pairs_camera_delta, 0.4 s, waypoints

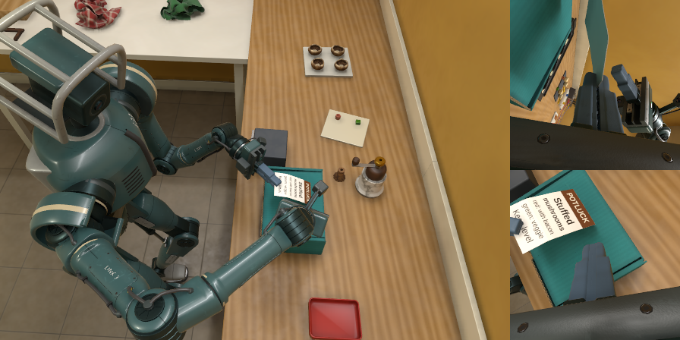R 129 101 976, 25 -6 97, 92 33 -22, 0. L 57 34 1072, 69 65 -31, 19 -57 -80, 0. Base. Camera 1054, 1 -59 -81

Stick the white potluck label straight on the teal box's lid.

R: position x=+2 y=-6 z=+20 grip=+1 | L: position x=-2 y=+23 z=+26 rotation rx=-0.2 ry=+0.1 rz=+0.2 grip=-1 | base forward=+0 left=-1 turn_left=+0.0
